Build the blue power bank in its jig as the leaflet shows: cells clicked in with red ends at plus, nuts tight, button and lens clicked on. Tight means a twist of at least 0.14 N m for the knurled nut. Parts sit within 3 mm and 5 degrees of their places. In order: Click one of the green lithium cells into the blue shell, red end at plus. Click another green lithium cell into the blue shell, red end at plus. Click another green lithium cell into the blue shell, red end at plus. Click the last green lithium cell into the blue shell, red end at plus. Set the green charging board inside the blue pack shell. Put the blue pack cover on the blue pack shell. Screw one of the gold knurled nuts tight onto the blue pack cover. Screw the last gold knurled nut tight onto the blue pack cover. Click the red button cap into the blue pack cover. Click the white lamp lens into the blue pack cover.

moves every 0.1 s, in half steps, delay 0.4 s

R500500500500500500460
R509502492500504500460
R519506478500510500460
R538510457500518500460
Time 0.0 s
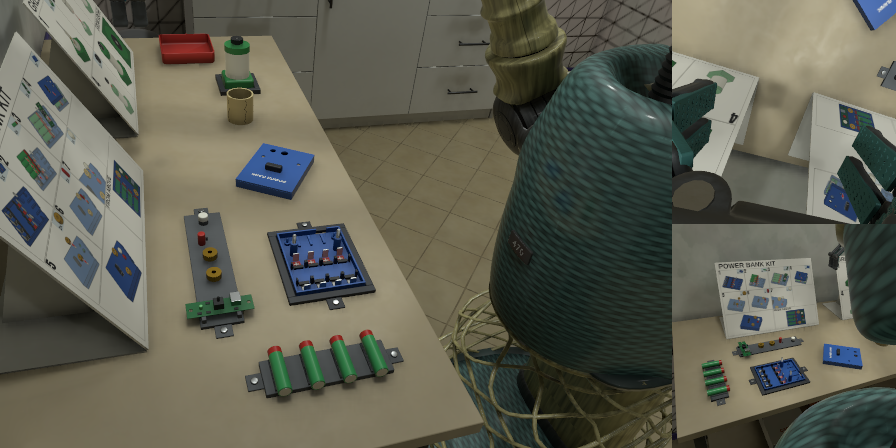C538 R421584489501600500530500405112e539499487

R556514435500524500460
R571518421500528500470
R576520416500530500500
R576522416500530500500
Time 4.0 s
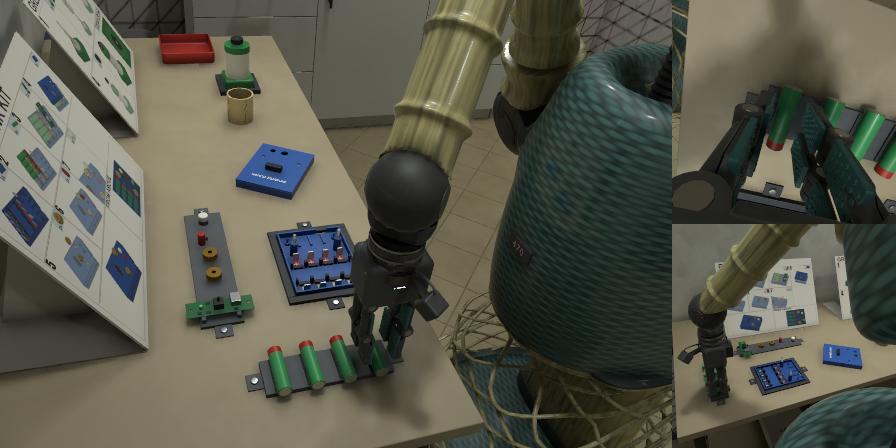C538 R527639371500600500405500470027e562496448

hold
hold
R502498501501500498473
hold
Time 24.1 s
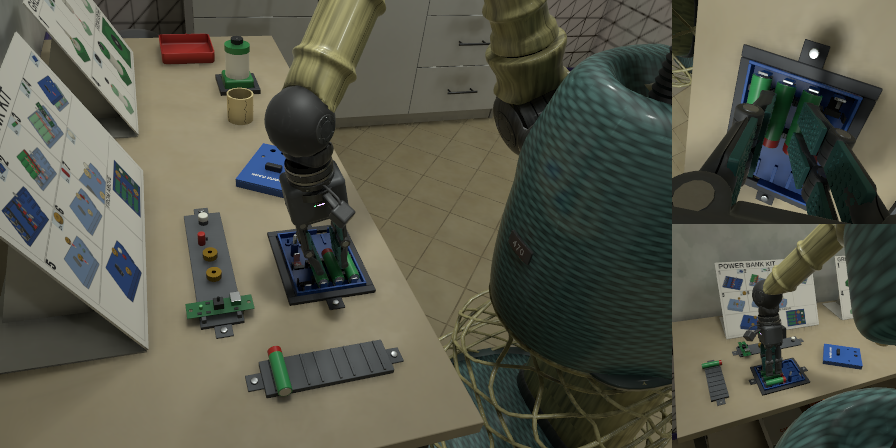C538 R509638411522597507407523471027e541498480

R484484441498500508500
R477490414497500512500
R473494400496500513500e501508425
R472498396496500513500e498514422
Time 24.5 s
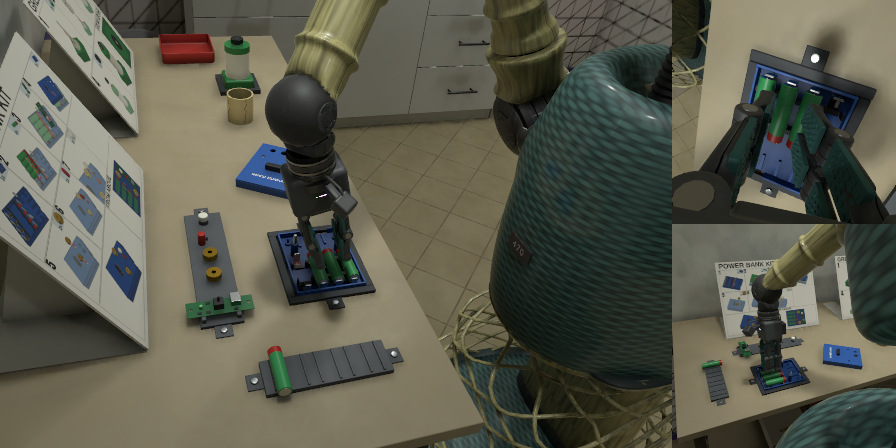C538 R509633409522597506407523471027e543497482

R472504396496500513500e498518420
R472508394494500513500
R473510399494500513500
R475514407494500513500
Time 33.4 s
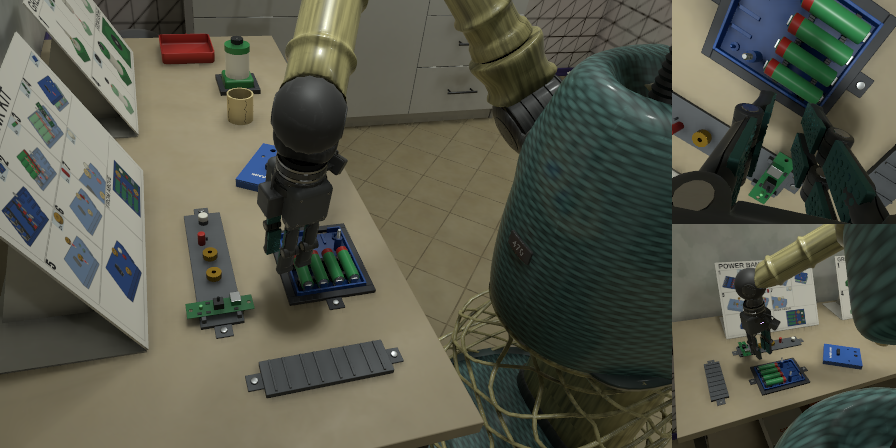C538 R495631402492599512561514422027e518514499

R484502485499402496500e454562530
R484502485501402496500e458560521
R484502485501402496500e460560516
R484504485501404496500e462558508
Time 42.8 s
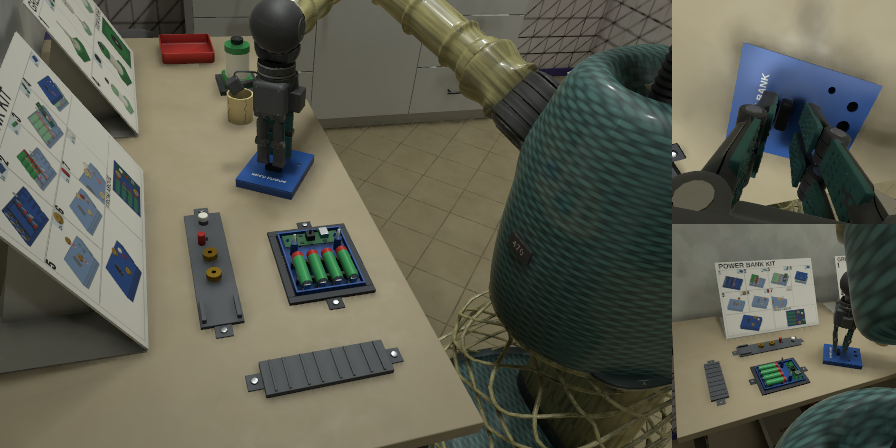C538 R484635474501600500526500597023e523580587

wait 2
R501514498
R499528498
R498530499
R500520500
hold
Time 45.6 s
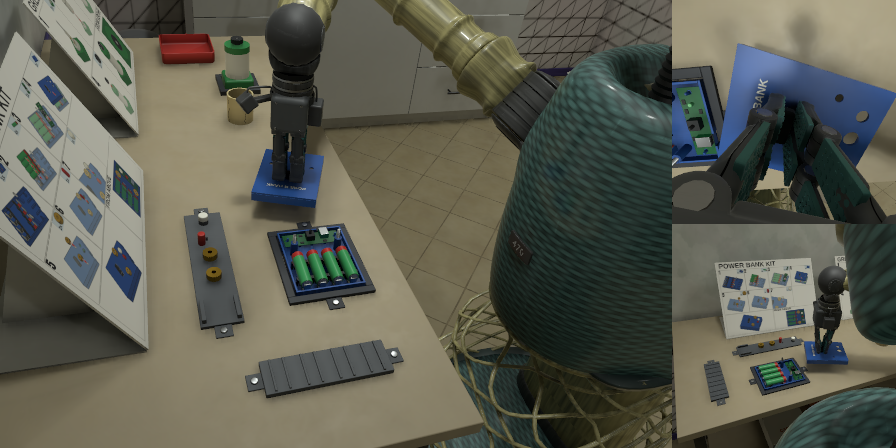C538 R493630452500600500504500600011e511567570

R540496403498476499500e464474400
R531504430498480499500
R519514457498486499500
R507510481498492499500
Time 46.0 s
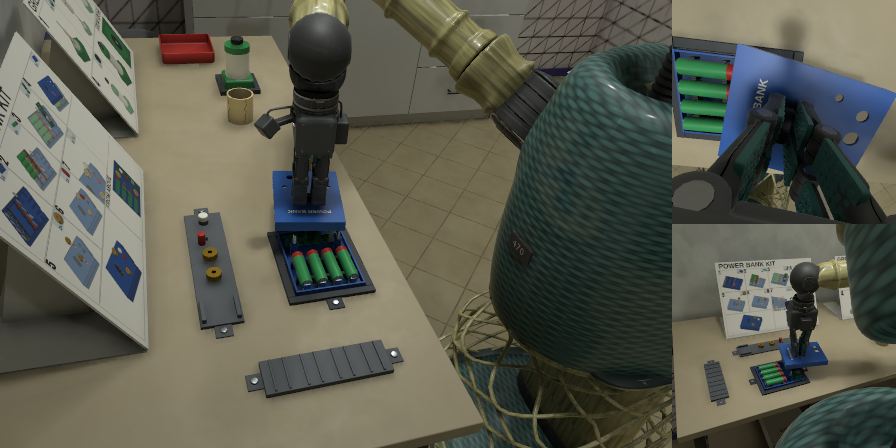C538 R502626430500600500485500599011e501556549

hold
R501498498500500500500
hold
R500502500
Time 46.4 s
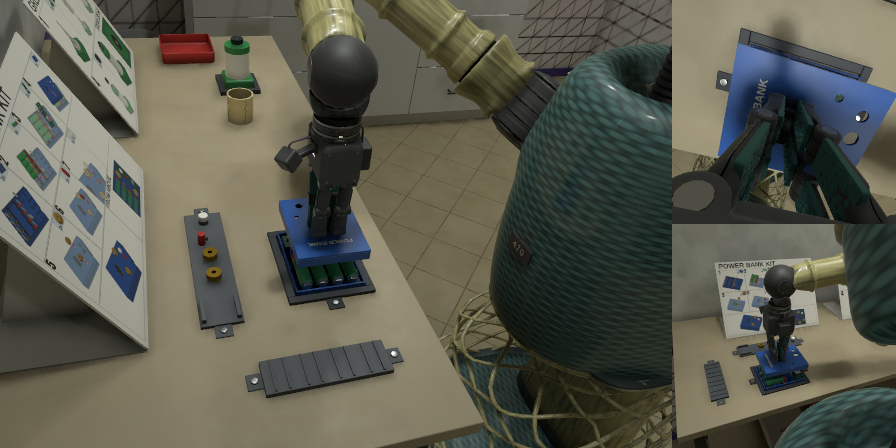C538 R509627414500600500470500596011e496552533

R499514502
R498528501499502502500
R498530499
R500526500
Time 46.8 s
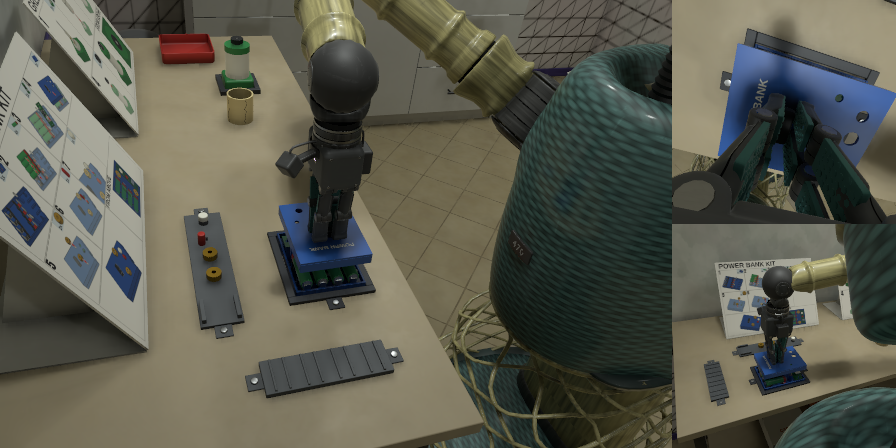C538 R509627413500600500469500595011e495553532

R500524500
R500522500e490516497
R501518498
R500514500
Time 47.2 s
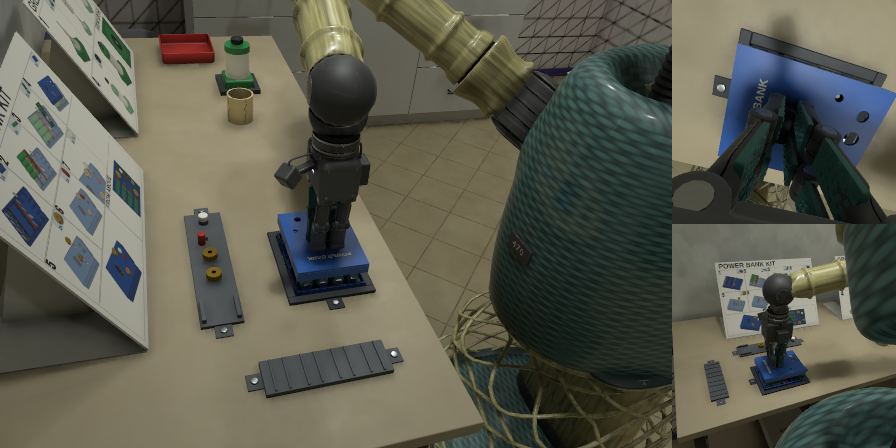C538 R509633414500600500470500595011e494554531

hold
hold
R502504501500500500514
hold
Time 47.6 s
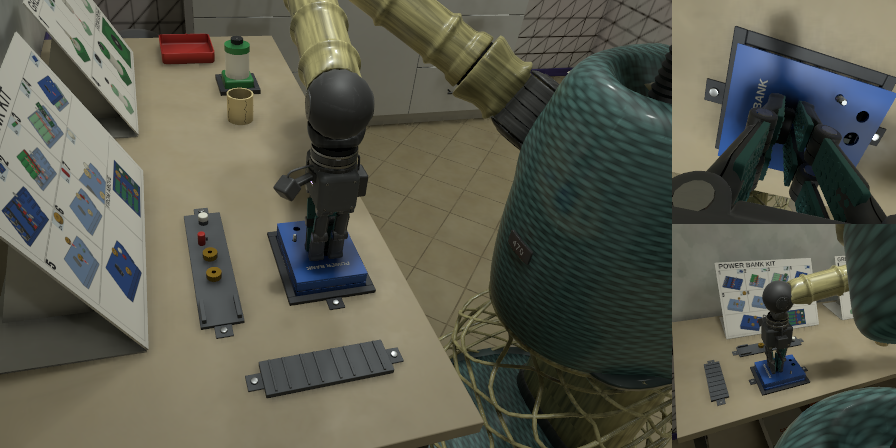C538 R508637414500600500470500595011e493556531

R500502500
hold
R500498500
R500486500
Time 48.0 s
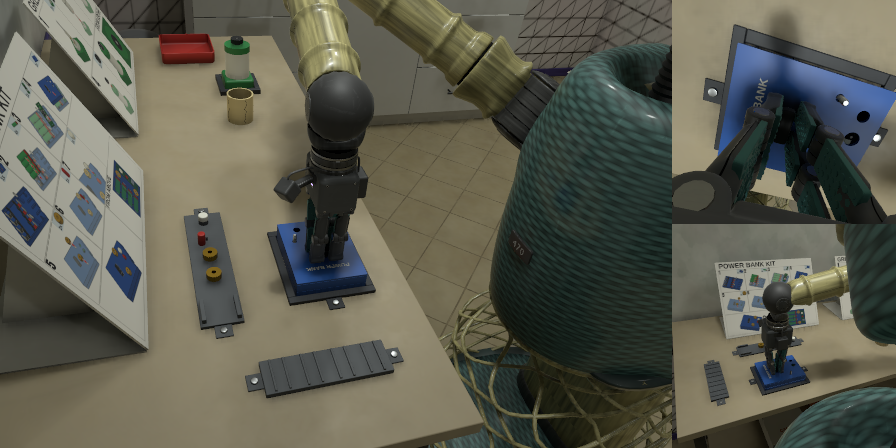C538 R509638414500600500470500595022e493557531

R498472499
R487470494500496500500
R470478489500492500500
R439488482500488500500e490514491
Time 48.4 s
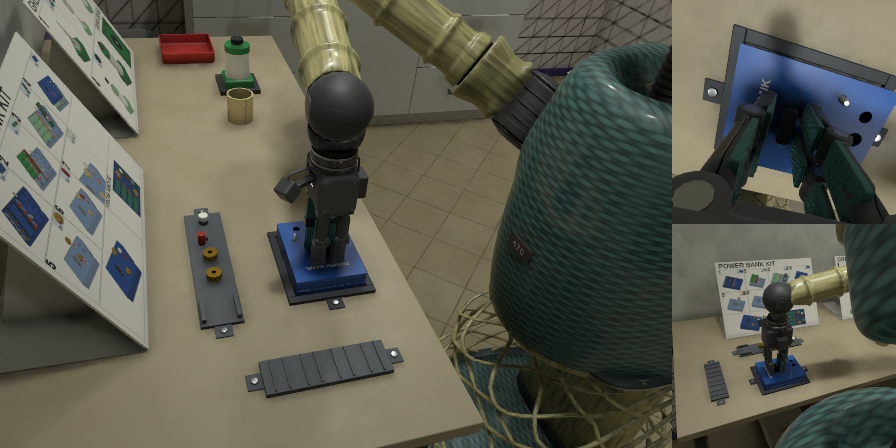C538 R509637414500600500470500595025e493557531

R411494476500484500500e484524485
R398502472500482500500e479526477
R394508471500480500500e479526473
R394516469499480502500e478528469
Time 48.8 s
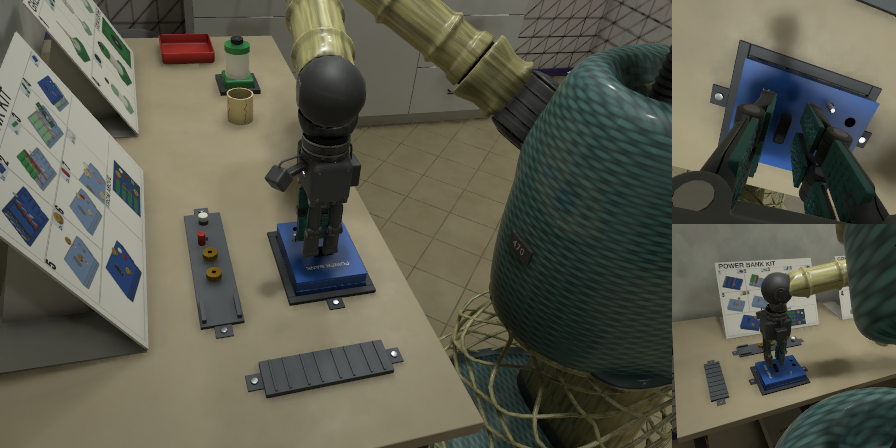C538 R501632412500600500465500594025e493556530

R402522472499482502500e478528467
R429524479499486502500e483524474
R457520490499490502500e488516484
R483512495499494502500e494508492
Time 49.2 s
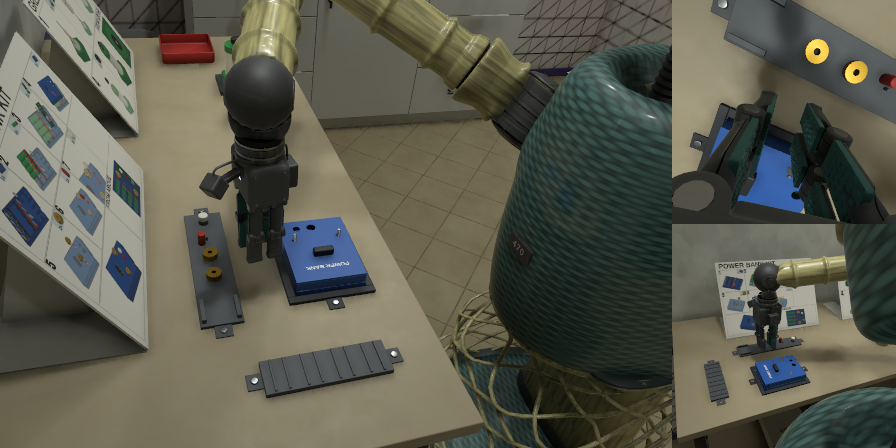C538 R482633407501600500454501589025e489560527

Re499502498
hold
hold
R502514501
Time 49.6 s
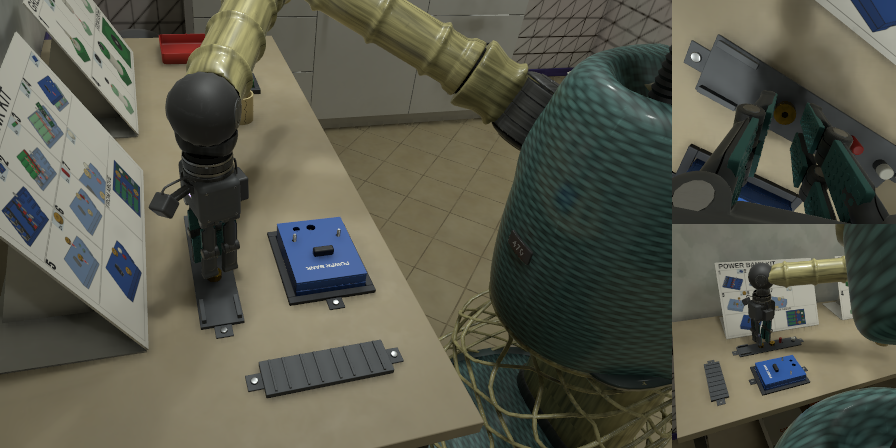C538 R469637403501600500446501584025e486565521

R502526499
R501524498
R501516498
R502508501
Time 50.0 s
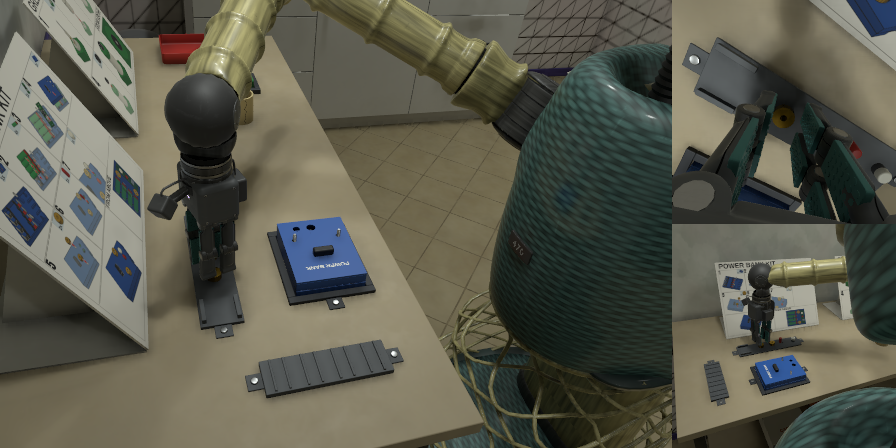C538 R469638403500600500445500584025e485566521

hold
hold
hold
R500500500502500501474
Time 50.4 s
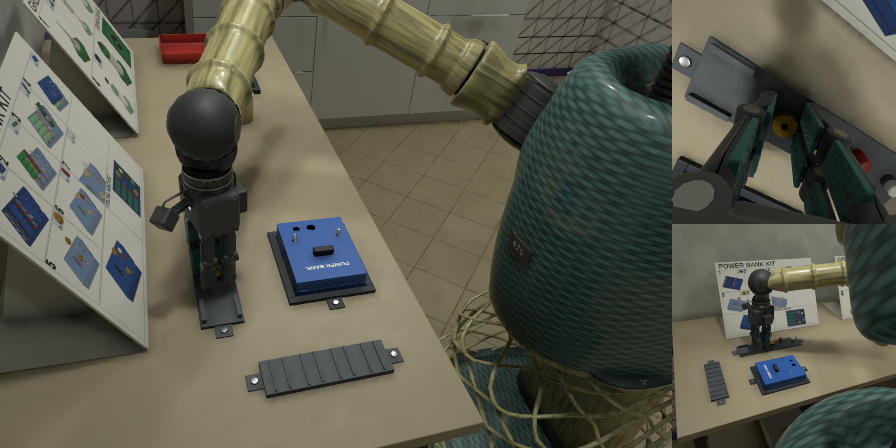C538 R469642403501600500445501584025e485567521

hold
hold
hold
R500492500
R501478498
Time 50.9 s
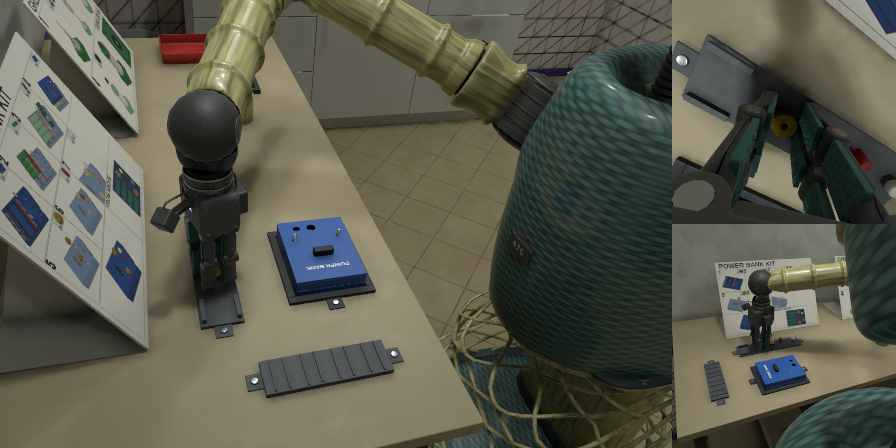C538 R469642403500600500445500584018e485567521

R506470502500496500500e504494507
R517472507500488500500
R538474519500478500500
R566470532500470500500
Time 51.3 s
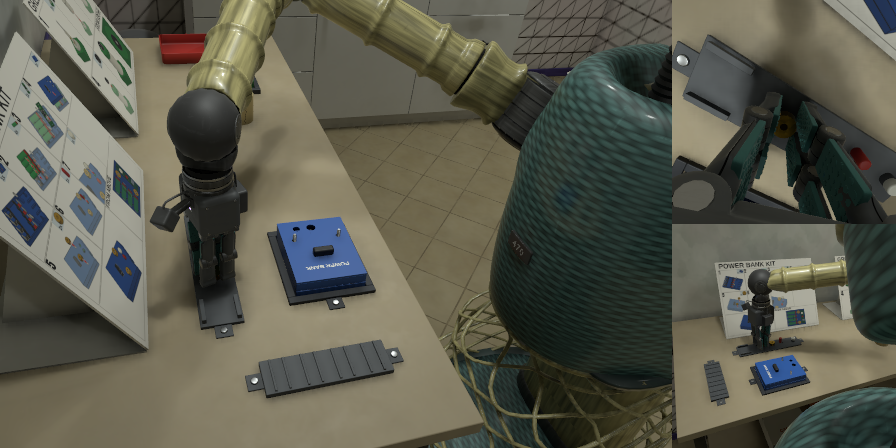C538 R469641403500600500445500584016e485567520

R585468543500464500500e520492554
R592474548501462498500e518500553
R594480548501462498500e520498552
R597484547501462498500e522496548
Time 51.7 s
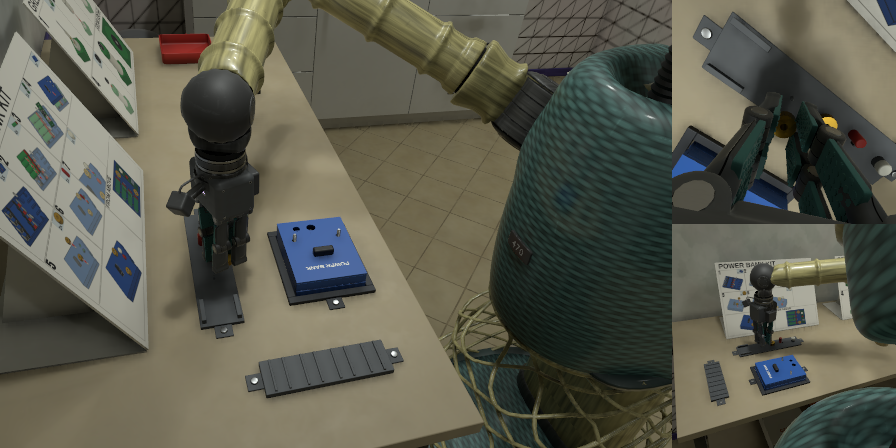C538 R474635405500600500436500577016e486565523

R599488547501462498500e519500543
R594496548501464498500e517502540
R576504539501468498500e512506531
R553514526502474499500e503510518
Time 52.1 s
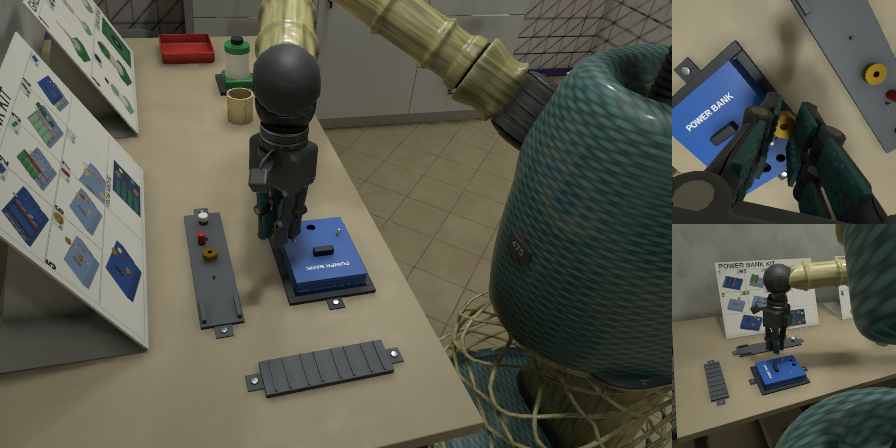C538 R497630417499600500415500553016e492563537

R528516512502482499500
hold
R502500501
hold
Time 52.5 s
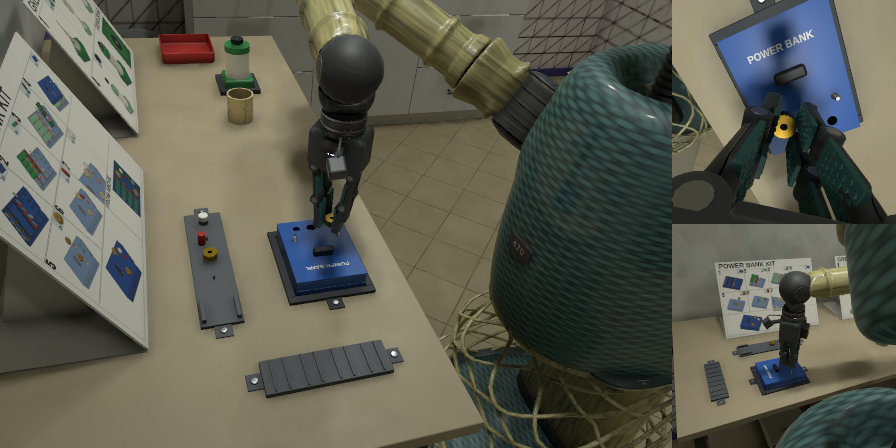C538 R512630425499600499406500534016e495563543

hold
R499504502
R501508502
R501512502
R500516500
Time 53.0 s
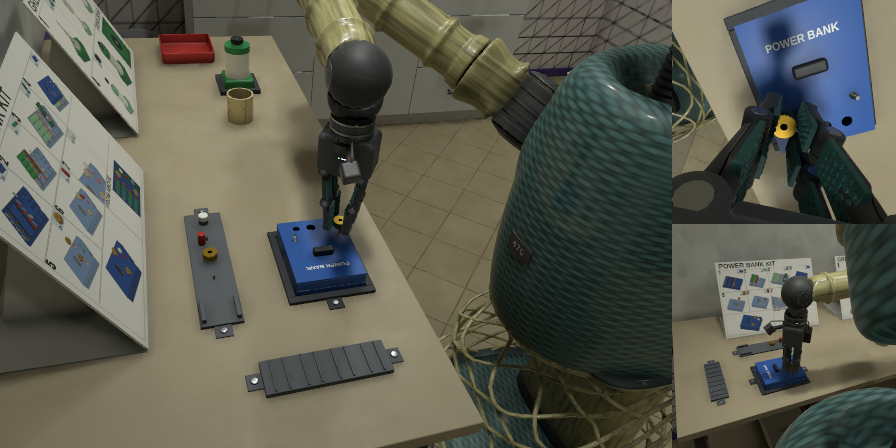C538 R514631426500600500404500528016e495565544

R500516500
R500516500
hold
hold
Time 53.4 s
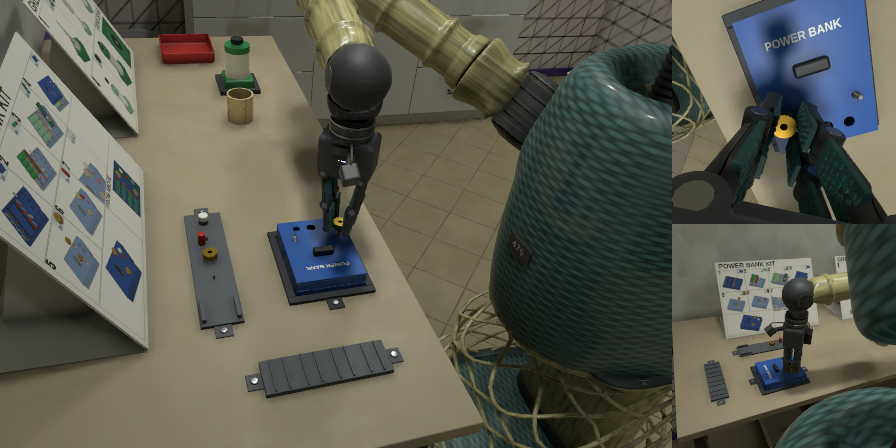C538 R514633426500600500404500528016e494566544

R500506500501544498500e502492499
R500506500500588500500
R500506500500606500500e513472498
R500506500500608500500
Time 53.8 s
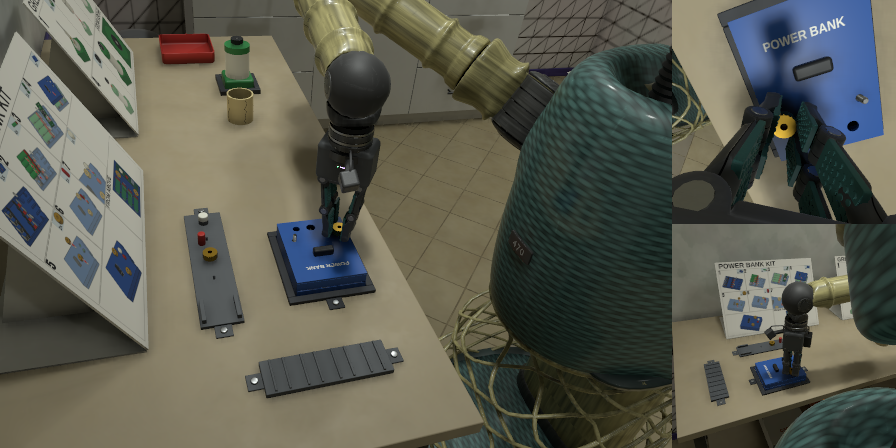C538 R514635426500600500404500528016e494566544

R500506500501610498500e514470496
R500506500501610498500e514470496
R500506500501608498500e514470494
R500506500502608501500
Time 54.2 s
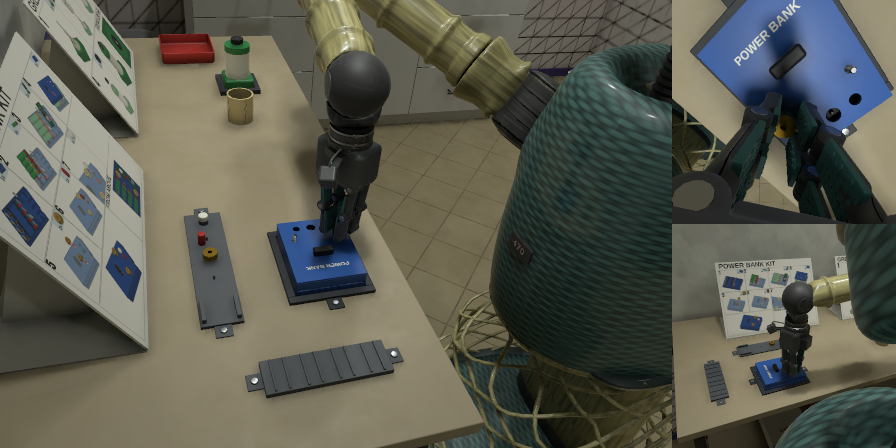C538 R514635426500600500430500571016e496562544

R500506500502610501500e515464492
R500506500500610500500
R500506500500608500500e519464491
R500506500501608498500
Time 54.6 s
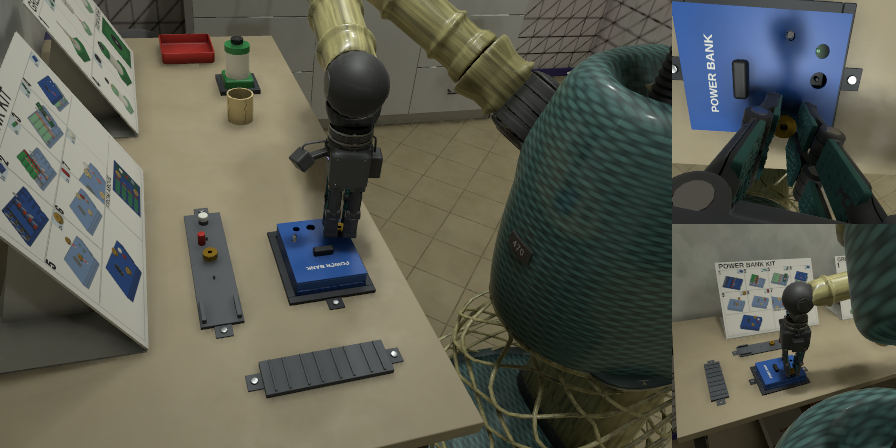C538 R514635426500600500502500600016e499555543

R500506500501610498500e522460488
R500506500502610501500
R500506500502610501500e524456482
R500506500500612500500
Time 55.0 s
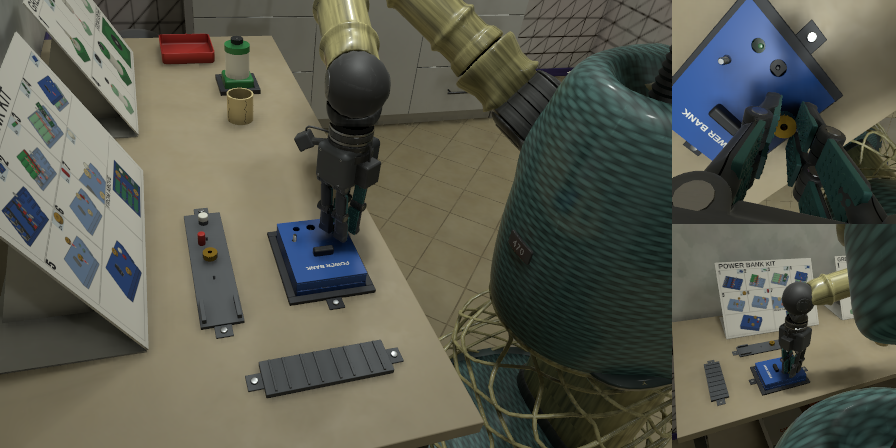C538 R514635426500600500579500561016e505545542

R500506500501612498500e531450480
R500506500501614498500e533448474
R500506500502614501500e537446471
R500506500502614501500
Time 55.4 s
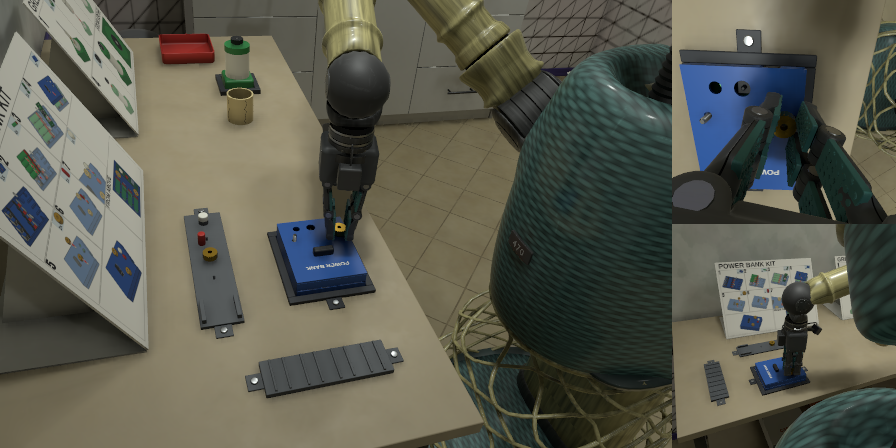C538 R514635426500600500600500495016e509537539

R500506500500614500500e546440463
R500506500500614500500
R500506500501616498500e551438452
R500506500502614499500e557440448
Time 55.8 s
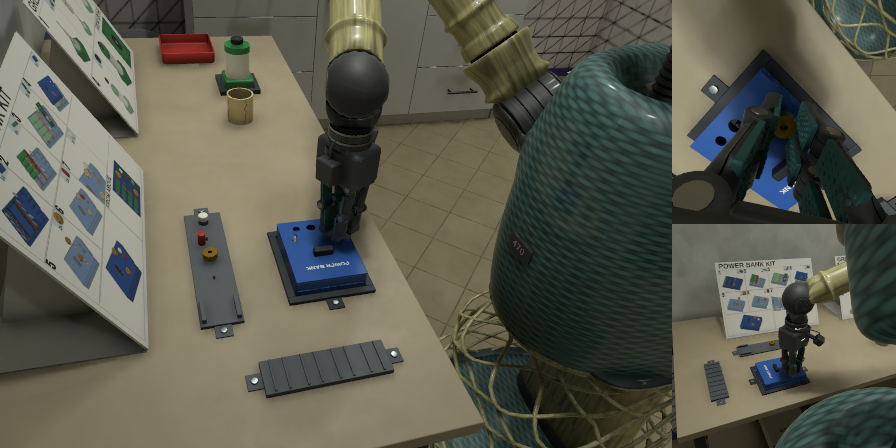C538 R514635426500600500564500423016e516526535

R500506500502614501500e561438441
R500506500502614501500
R500506500500614500500e572438425
R500506500502614501500e575444420
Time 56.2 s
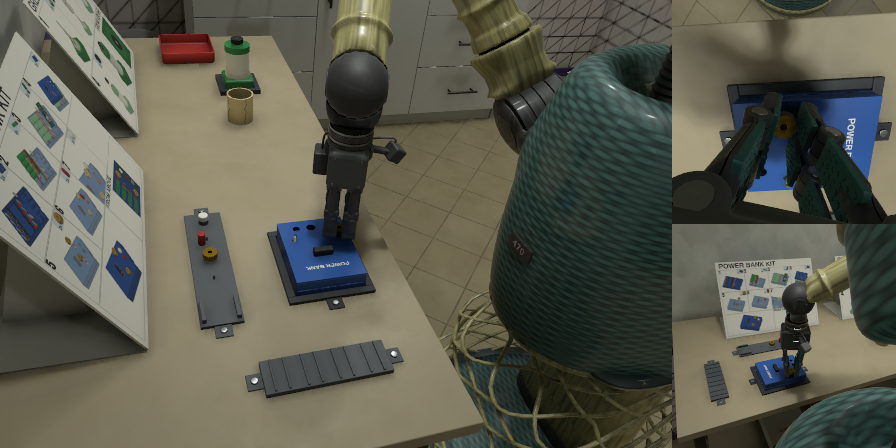C538 R514635426500600500485500401016e527513527

R500506500502596501500
R500506500502554501500
hold
R498506501500504500500
